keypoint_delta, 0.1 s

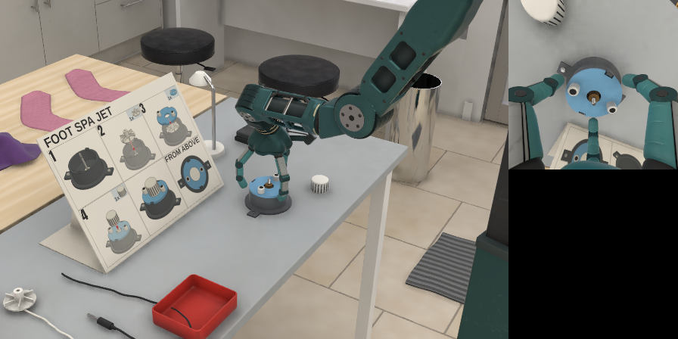R 48 847 1422, 0 100 0, -53 0 -85, 100, tips 0 -58 152, 50 29 153, -50 29 152. Base. Camera 899, 1 50 87, 100 -2 0

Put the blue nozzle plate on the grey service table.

R500500500497501497503500504t500503500i498499500m502498500 B500500500
